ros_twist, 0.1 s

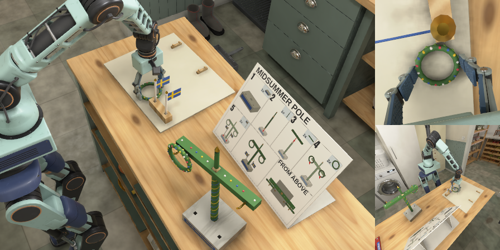R 492 87 26, -1 0 -100, -98 -18 1, 89. Base. Camera 86 -904 1168, 31 53 -79, 87 -49 1

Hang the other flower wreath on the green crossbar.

twist: {linear: {x: -0.004, y: 0.003, z: 0.034}, angular: {x: 0.00, y: 0.00, z: 0.00}}
gripper: {position: 0.083}
cmd_vel: {linear: {x: 0.000, y: 0.000}, angular: {z: 0.00}}
